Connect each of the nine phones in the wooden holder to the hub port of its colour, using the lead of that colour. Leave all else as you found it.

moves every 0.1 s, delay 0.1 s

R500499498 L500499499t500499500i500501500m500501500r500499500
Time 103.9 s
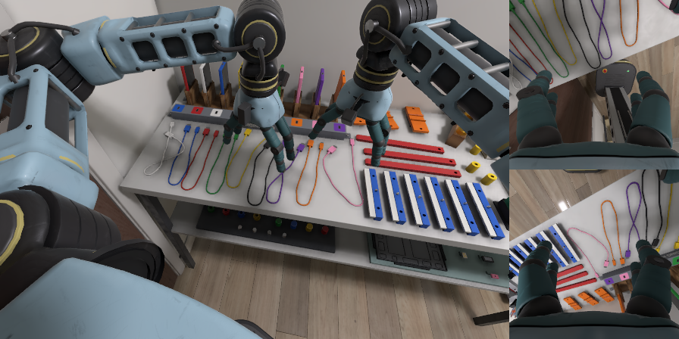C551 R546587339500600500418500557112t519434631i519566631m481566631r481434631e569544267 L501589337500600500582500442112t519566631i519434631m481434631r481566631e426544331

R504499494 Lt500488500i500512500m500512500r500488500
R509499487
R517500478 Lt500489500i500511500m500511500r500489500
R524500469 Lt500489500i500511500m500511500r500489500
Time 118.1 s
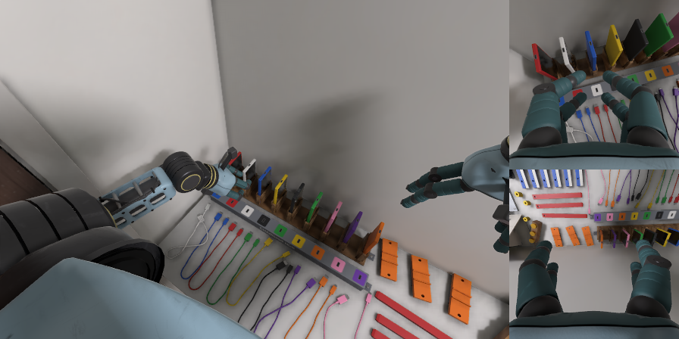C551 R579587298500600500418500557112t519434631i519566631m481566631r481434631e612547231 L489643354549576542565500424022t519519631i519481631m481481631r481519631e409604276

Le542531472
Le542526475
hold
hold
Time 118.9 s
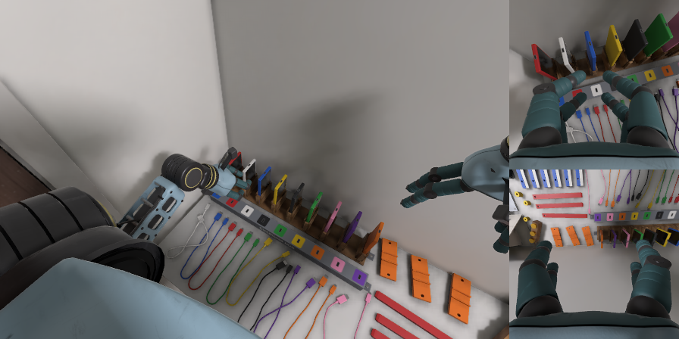C551 R579587298500600500418500557112t519434631i519566631m481566631r481434631e612547231 L489643354549576542565500424022t519519631i519481631m481481631r481519631e422613266

L512502498501502494500
L521503497503503488500e500500497
L528505496505503483500e497498496
L531505495506502477500e494496495
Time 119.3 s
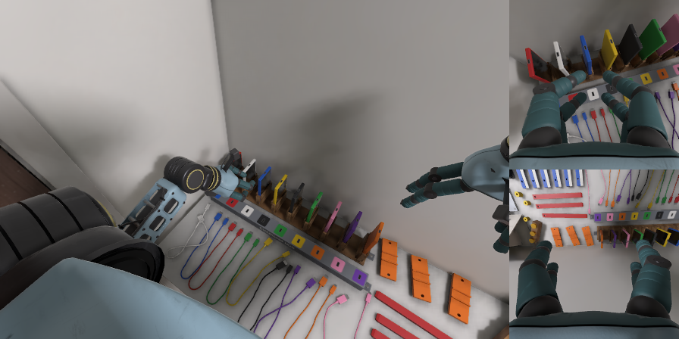C551 R579587298500600500418500558112t519434631i519566631m481566631r481434631e612547231 L494644354557570542563496422022t519519631i519481631m481481631r481519631e422613265

L529506495507498473500e492496494
L522508498507492471500e491495493
L508513501507485472500e490494493
L491519504506477475500e490493492
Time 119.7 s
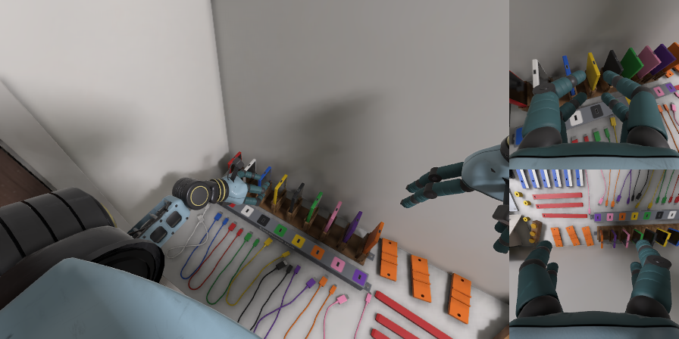C551 R579587298500600500418500557112t519434631i519566631m481566631r481434631e612547231 L504646353574546550562482424022t519519631i519481631m481481631r481519631e419612263

L471529505504469481500e490493492
L452539504502464488500e490493492
L436547499500461496500e491493493
L425552491498460503500e493494492
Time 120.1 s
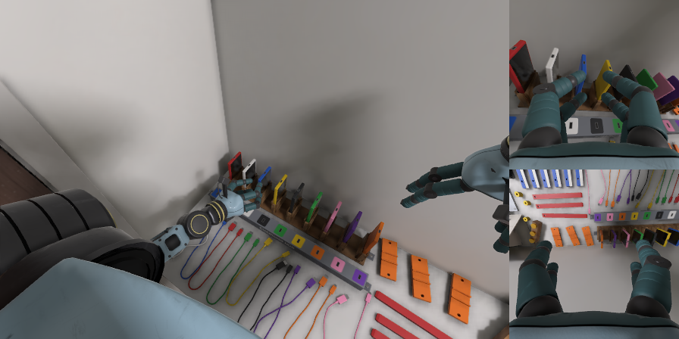C551 R579587298500600500418500557112t519434631i519566631m481566631r481434631e612547231 L494656356559528576580469449022t519519631i519481631m481481631r481519631e415609261

L420552483497462509500e495495491
L423547477496466512500e496496492
L433538475496472512500e497497494
L448527478496478511500e499498496
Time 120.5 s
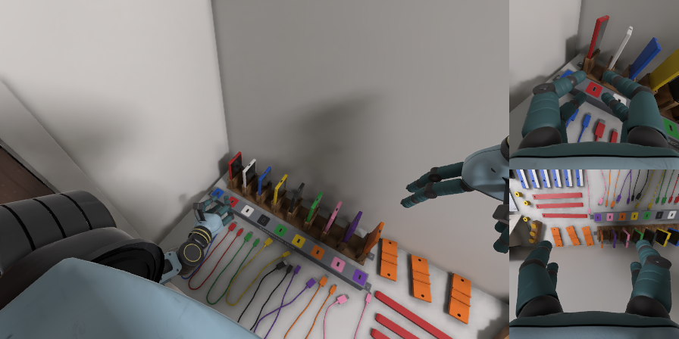C551 R579587298500600500418500557112t519434631i519566631m481566631r481434631e612547231 L466674351518534592597476489022t519519631i519481631m481481631r481519631e413607258

L466516484497486508500e500499497
hold
L494502496
hold
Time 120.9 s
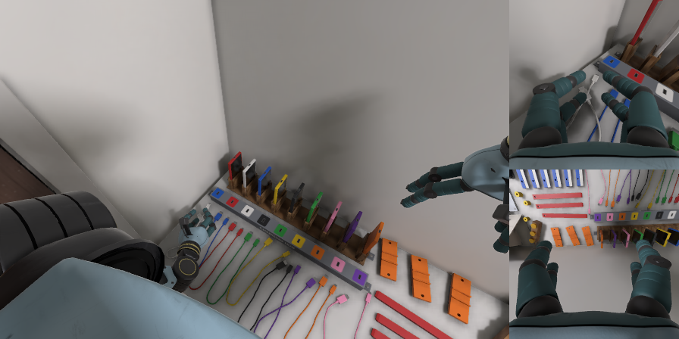C551 R579587298500600500418500557112t519434631i519566631m481566631r481434631e612547231 L455680346501538593599485505022t519519631i519481631m481481631r481519631e413606258

hold
hold
L501500499500497501500t500499500r500499500
L502501498500494502500
L503503497500491504500
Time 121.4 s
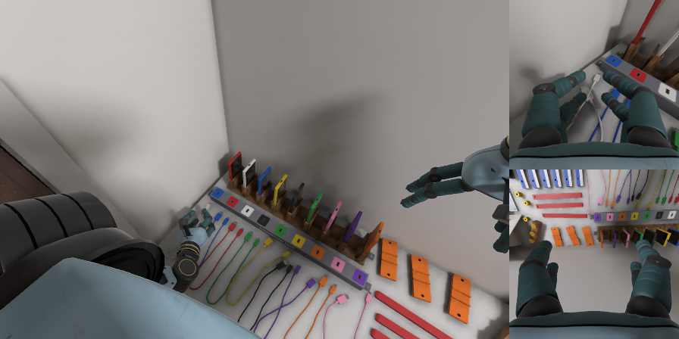C551 R579587298500600500418500557112t519434631i519566631m481566631r481434631e612547231 L455680346498538593599486508022t519519631i519481631m481481631r481519631e414607257

L503504497500488505500
L504504497500486505500
L505504497500485506500
L505505497500484506500
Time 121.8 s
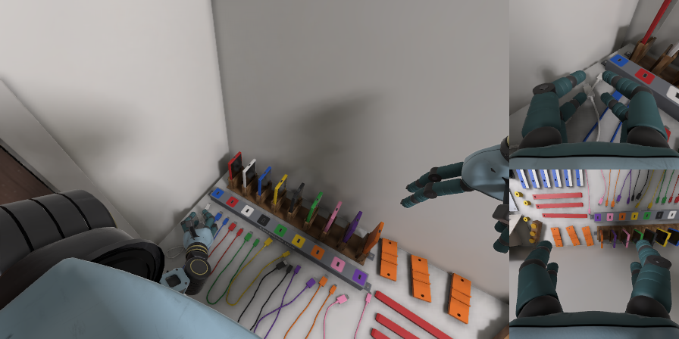C551 R579587298500600500418500557112t519434631i519566631m481566631r481434631e612547231 L455681345483537591597491522021t519518631i519481631m481481631r481518631e423612255

L505506497499484506500
L505507497499485505500
L504508497499488504500
L502508498499492503500
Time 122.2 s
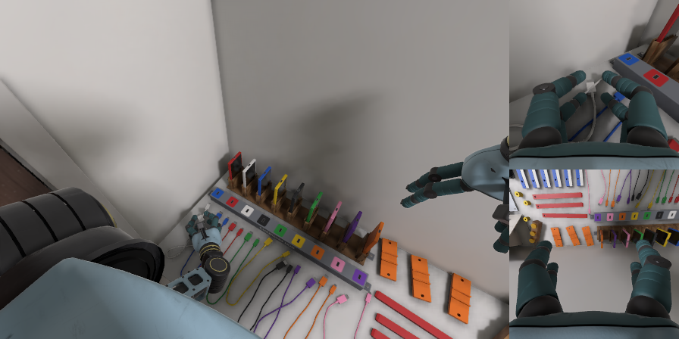C551 R579587298500600500418500557112t519434631i519566631m481566631r481434631e612547231 L457684344463536586592498540021t519518631i519481631m481481631r481518631e435617255

L500508499
L498506501
L497503504
L495501508
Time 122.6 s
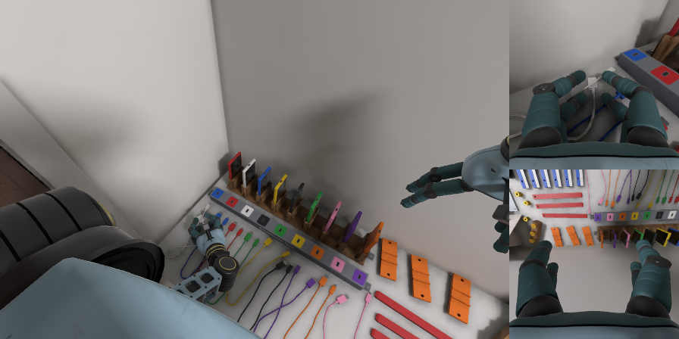C551 R579587298500600500418500557112t519434631i519566631m481566631r481434631e612547231 L456686344458536583590501545021t519518631i519481631m481481631r481518631e438618257

L493500510
L492501510
L493501509
L494501508
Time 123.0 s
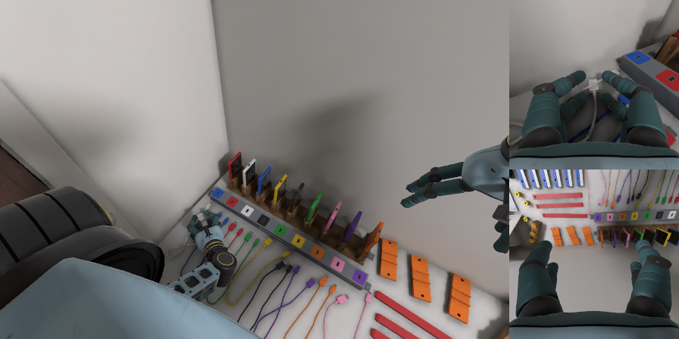C551 R579587298500600500418500558112t519434631i519566631m481566631r481434631e612547231 L454687348458536583590501545021t519518631i519481631m481481631r481518631e437618259

L496501505
L497500502
hold
L499500500
